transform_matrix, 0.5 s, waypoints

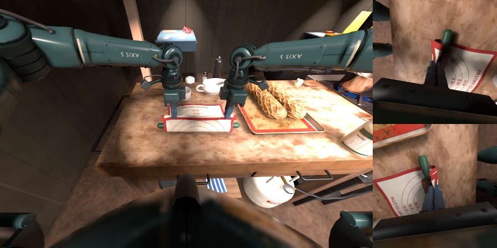R 481 -162 1002, -7 0 -100, -100 -2 7, 2. L 480 49 1004, -7 1 -100, 100 1 -7, 2. Base. Camera 110 0 1330, 70 0 -72, 0 -100 0
right matrix: 0.015 -0.998 -0.068 0.481 -1.000 -0.016 0.005 -0.162 -0.006 0.068 -0.998 1.002; gripper: 0.002
left matrix: -0.010 0.997 -0.075 0.480 1.000 0.011 0.006 0.049 0.007 -0.074 -0.997 1.004; gripper: 0.002
base: 0.000 0.000 0.000

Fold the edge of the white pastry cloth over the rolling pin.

right matrix: 0.015 -0.993 -0.117 0.543 -1.000 -0.016 0.007 -0.162 -0.009 0.117 -0.993 0.978; gripper: 0.003
left matrix: -0.009 0.992 -0.123 0.542 1.000 0.010 0.003 0.050 0.005 -0.123 -0.992 0.979; gripper: 0.003
